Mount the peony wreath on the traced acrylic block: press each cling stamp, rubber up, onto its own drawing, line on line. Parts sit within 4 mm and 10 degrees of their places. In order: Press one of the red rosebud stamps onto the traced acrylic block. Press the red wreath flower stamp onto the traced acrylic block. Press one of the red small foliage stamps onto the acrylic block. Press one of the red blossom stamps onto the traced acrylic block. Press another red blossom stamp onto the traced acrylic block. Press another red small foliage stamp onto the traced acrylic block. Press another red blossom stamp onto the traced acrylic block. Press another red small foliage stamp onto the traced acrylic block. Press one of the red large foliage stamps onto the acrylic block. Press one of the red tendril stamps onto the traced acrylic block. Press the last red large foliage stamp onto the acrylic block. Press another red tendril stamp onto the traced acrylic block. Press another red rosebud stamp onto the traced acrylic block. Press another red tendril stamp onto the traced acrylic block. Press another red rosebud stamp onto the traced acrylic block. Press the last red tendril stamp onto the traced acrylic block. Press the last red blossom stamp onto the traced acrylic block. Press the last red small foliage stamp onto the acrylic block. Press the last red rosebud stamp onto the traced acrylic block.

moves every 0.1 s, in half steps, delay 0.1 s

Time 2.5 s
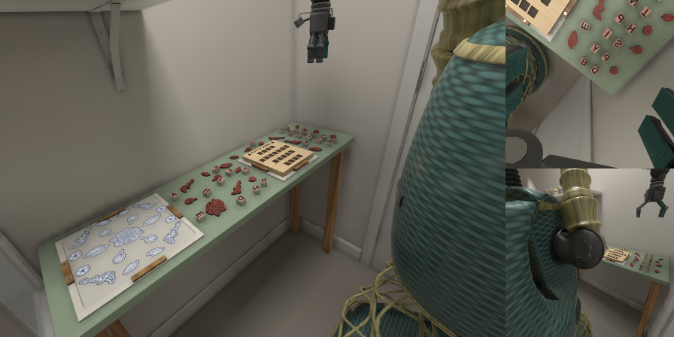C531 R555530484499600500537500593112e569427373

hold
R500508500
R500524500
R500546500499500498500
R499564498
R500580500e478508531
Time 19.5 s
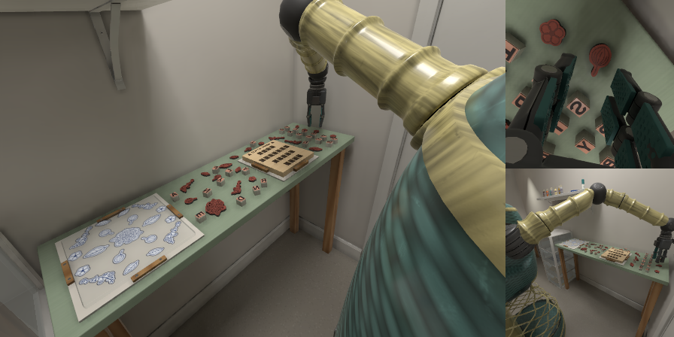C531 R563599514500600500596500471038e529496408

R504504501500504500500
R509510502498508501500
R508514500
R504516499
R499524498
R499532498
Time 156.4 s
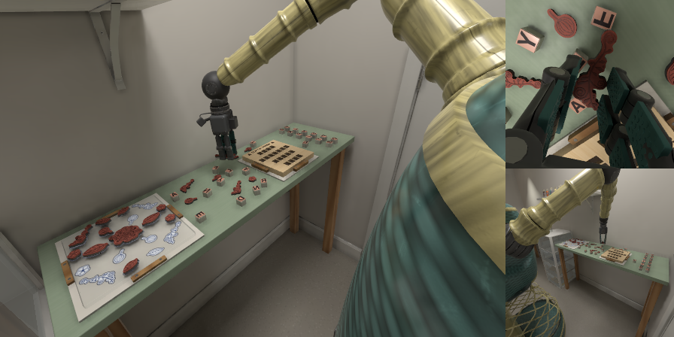C531 R464593432503600500520499598028e562477410

R418502432498494501500
R418504432500494500500e423502478
R418504432500494500500e425506478
R418506432500494500500e424508474
R418506432501494502500e423510472
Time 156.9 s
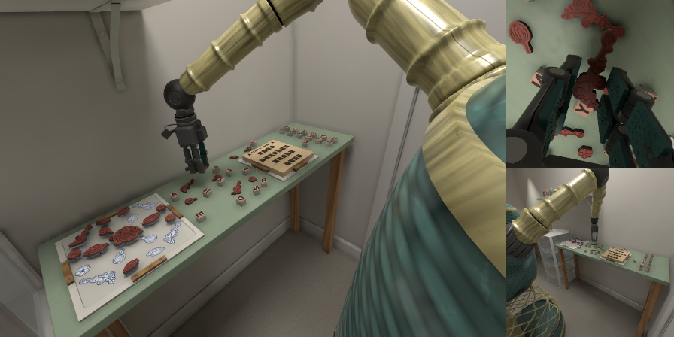C531 R441594413504600500514500599028e540477403

R418508432500494500500e425512469
R418508432498494501500e424514467
R423508434e431514468
R429506441500496500500e437516470
R443504452500494500500e449516475
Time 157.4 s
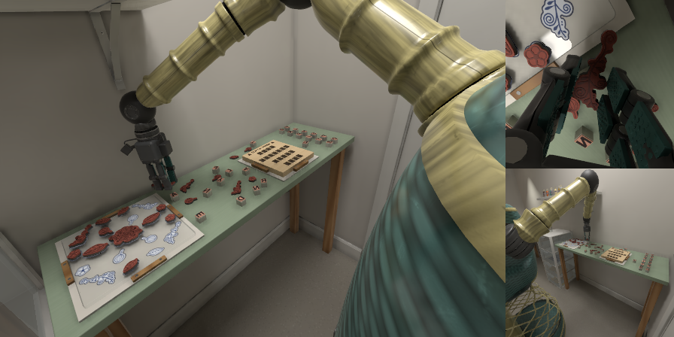C531 R419596395504600500509500600028e520481394

R456506461500494500500e461514480
R470504475501496502500
R482500487501498502500
R491500492
hold
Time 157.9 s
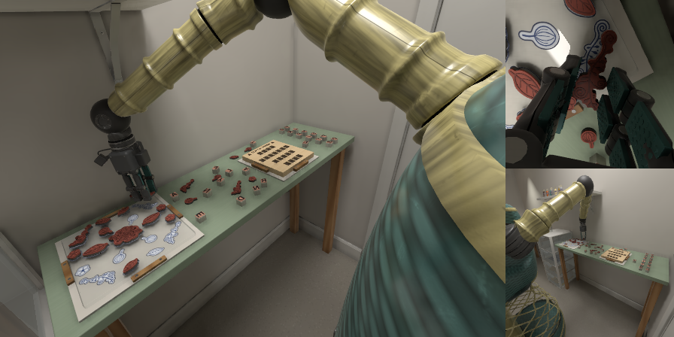C531 R410597387504600500506500600028e513484390

hold
hold
hold
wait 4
R500512500
R500526500
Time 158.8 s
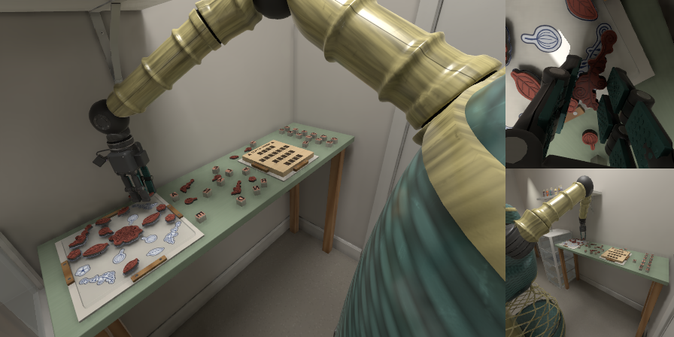C531 R409598387504600500506500600028e513484391

R499530498
R501524498500498500500
R502516499
R500514500
R500514500
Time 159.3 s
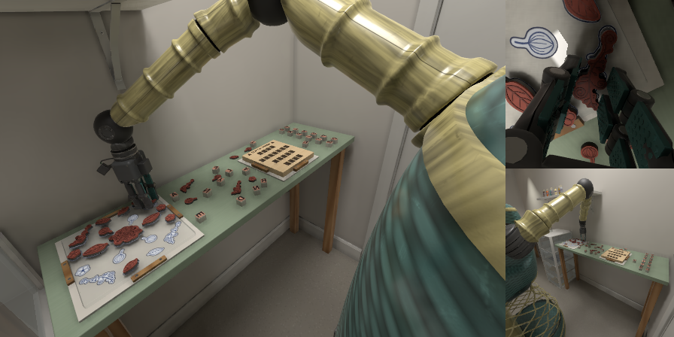C531 R410604387504600500505500600028e511487391

R500510500
R500502500
R500500500500502500511
R500498500
hold
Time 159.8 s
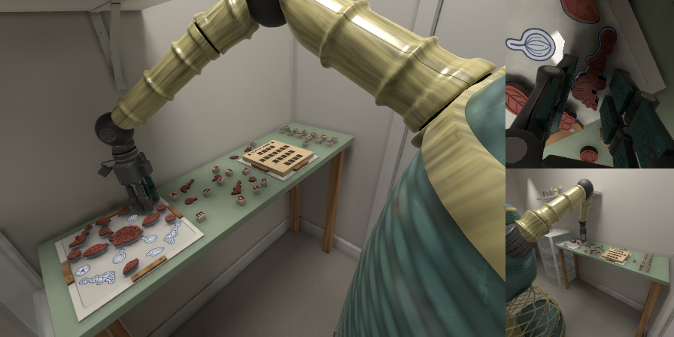C531 R410605387504600500505500600040e510487391

hold
hold
hold
R500486500
R502472499e511490503
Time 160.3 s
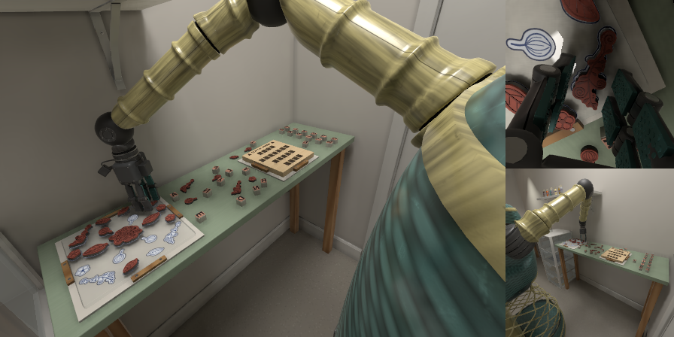C531 R409604387504600500505500600040e511486391

R509462502500496500500
R520462505500490500497
R533472507500484500497
R549488511501480502500
R563494517499478502500
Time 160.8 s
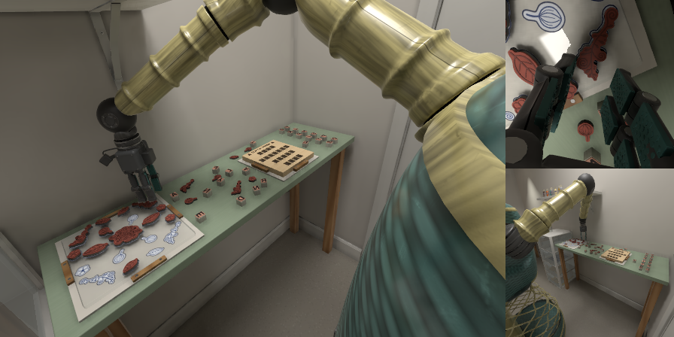C531 R417596389503600501494499600037e520481394

R572496519499478502500e569488537
R572500519499478502500e571492536
R569504516499478502500e566494533
R558504515500480500500e556496528
R547504512500482500500
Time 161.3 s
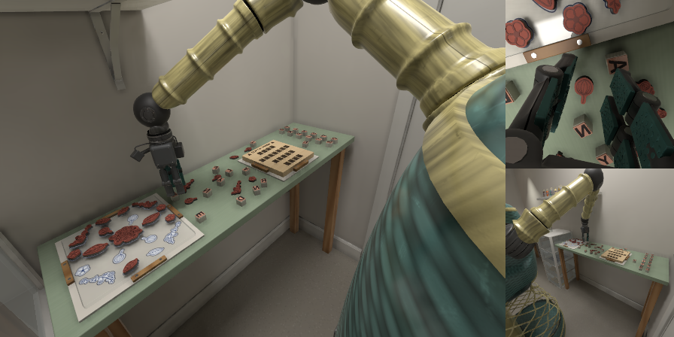C531 R435597394500600501473500596037e538478403

R531504508500486500500
R518502505500490500500
R508500500
R502500499
hold
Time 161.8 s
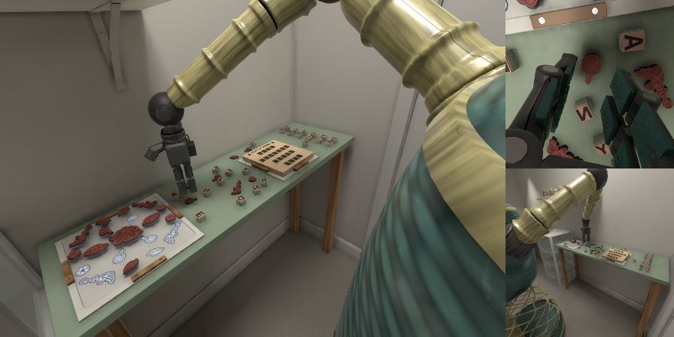C531 R440597395500600500466500594037e543478405

hold
R500516500
R500532500
R498542501
R498540499500502500500
R499532498
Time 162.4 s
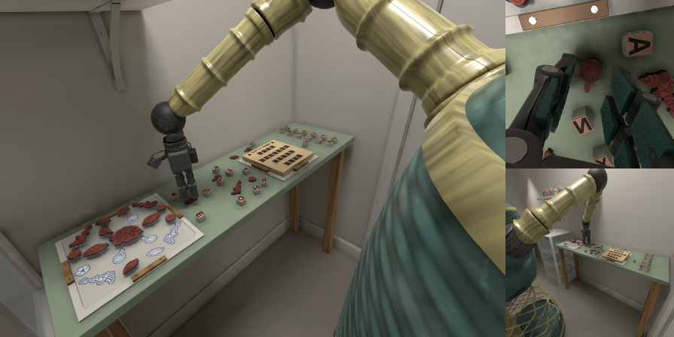C531 R440605395500600500466500594037e539481405

R502524499e496516507
R502514499e500512506
R500508500
hold
hold
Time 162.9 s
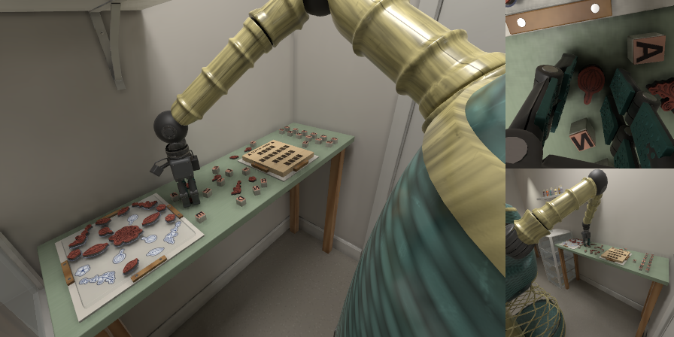C531 R440609395500600500467500594037e538484406

R500500500500500500463
hold
hold
hold
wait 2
R500486500
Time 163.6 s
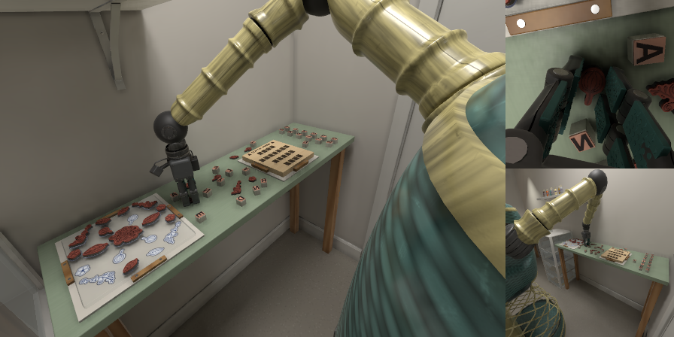C531 R440609395500600500467500594024e538484406

R500470500
R499456498500496500500
R498452492500492500500
R491458484500486500500
R484468473499476498500e497496497
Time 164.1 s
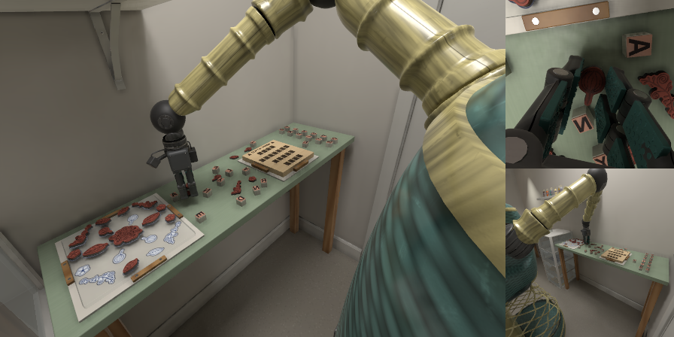C531 R440600394500600500463500593024e541479404

R478480460499468498500e484504496
R473490449502466499500e473506491
R469494442502464499500
R468494438500462500500
R468496438500462500500
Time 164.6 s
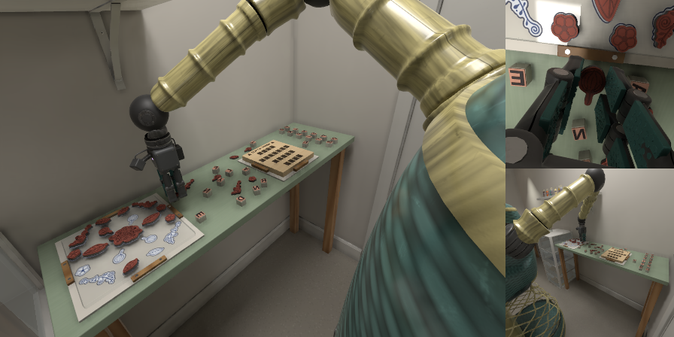C531 R433596382501600501436500577024e534480402

R468496438500462500500
R467498436500462500500e461512486
R466500437500464500500e461516486
R466502437500464500500e458514483
R468504438500462500500e457514481
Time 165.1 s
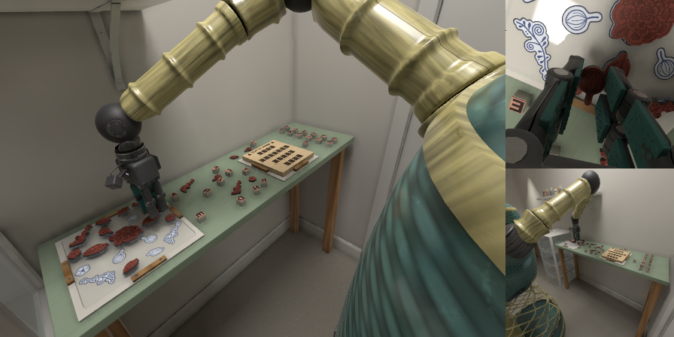C531 R424595365501600502413500549024e522482397

R468504438502462499500e457514479
R468506438502462499500
R469508442500462500500
R472508446500464500500
R479506456501466502500
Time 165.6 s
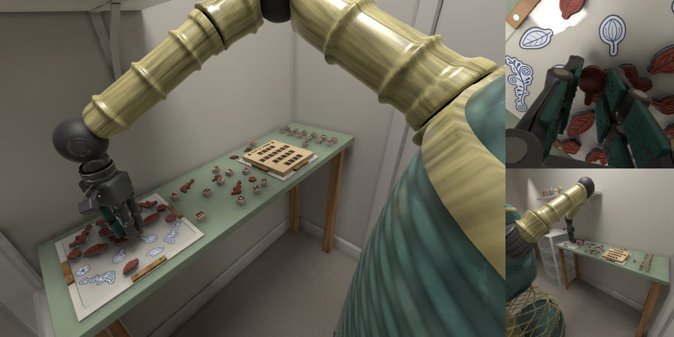C531 R415597348501600504401501515024e511486391

R481504464501470502500e479516493
R487502477500476500500
R492504486500484500500
hold
hold
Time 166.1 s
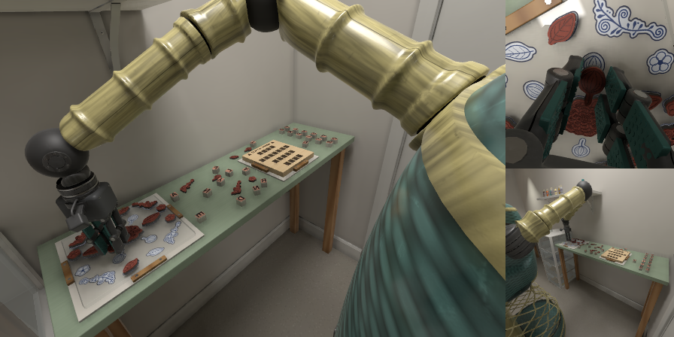C531 R411598341500600504400500492024e507489389

hold
hold
R502512499500498500500
R502524499
R502528499
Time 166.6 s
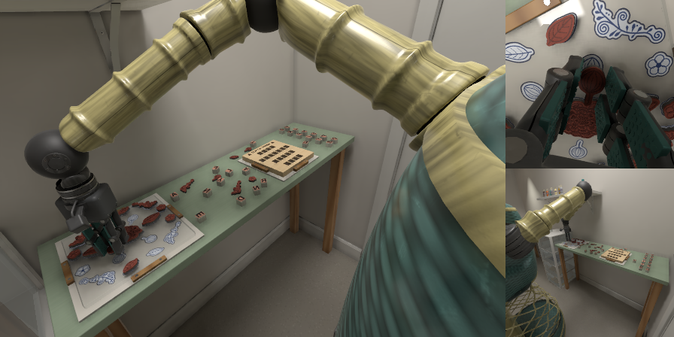C531 R411600341500600504400500491024e506490389

R501524498
R501518498
R500514500
R501512502
R500510500
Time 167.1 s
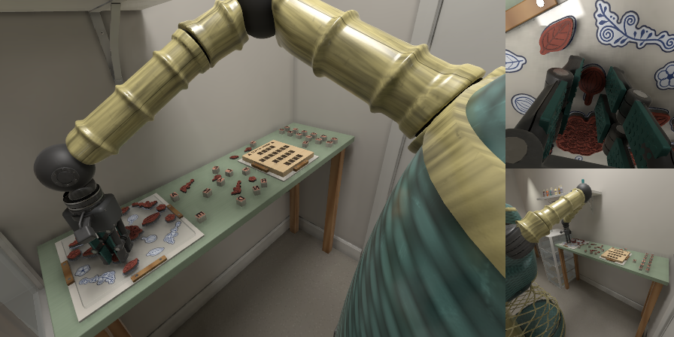C531 R411605341500600504400500491024e505492389

R500506500e499508504
R500502500500498500511
hold
R500500500500500500500
hold
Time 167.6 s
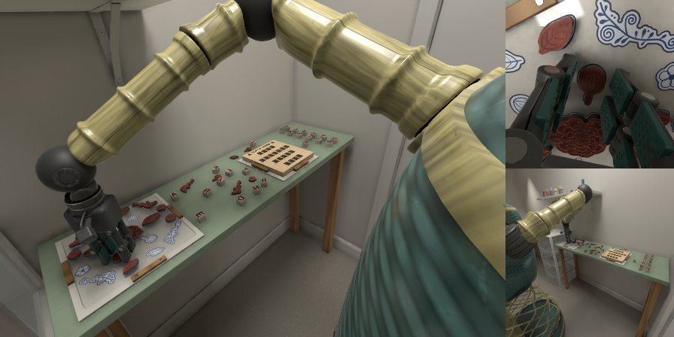C531 R411606341499600504400500491035e505493390

R500500500
hold
hold
R500486500
R501472502
R503462510500502500500
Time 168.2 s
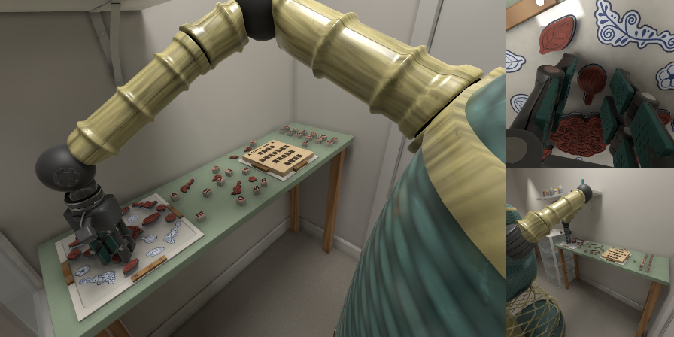C531 R411604341500600504400500491035e506491390

R506462521500504500506
R510472543500508500500e531490520
R517484562499510498500e538500531
R520490579498512499500e546504539
R523490589498512501500e551504540
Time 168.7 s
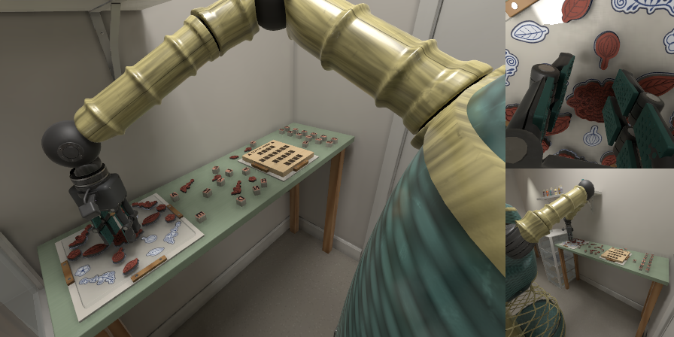C531 R415596352500600504400500498041e515489396

R525492597500512500500e553504541
R526494601500512500500e553506539
R525496603498512501500e552510537
R527500603498510501500e552512535
R527502603500510500500e547514533
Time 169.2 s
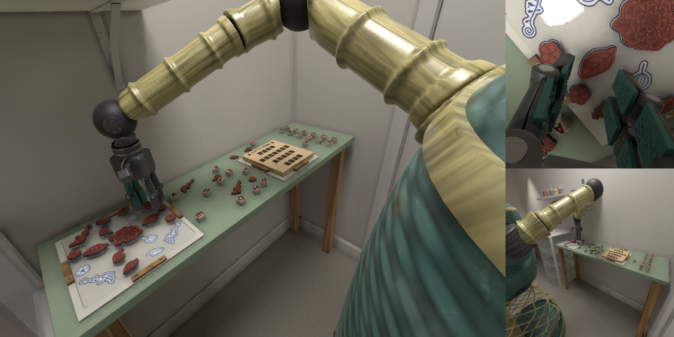C531 R422595379500600502400500509041e530491407

R527504603499512498500e544518531
R525508595499512498500e539518528
R523510587500512500500e534516524
R518508572500510500500e528514517
R514506556500508500500e522510512
